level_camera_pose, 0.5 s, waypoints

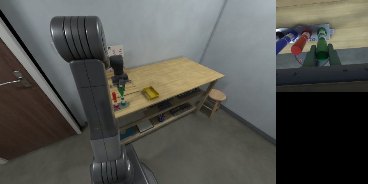R -126 481 586, 0 100 1, 90 0 44, 26. Base. Camera 1471, 0 65 76, 100 0 0
R469620397500600501590500544026 B500500500

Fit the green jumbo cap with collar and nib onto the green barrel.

R469625397500600501590500544001
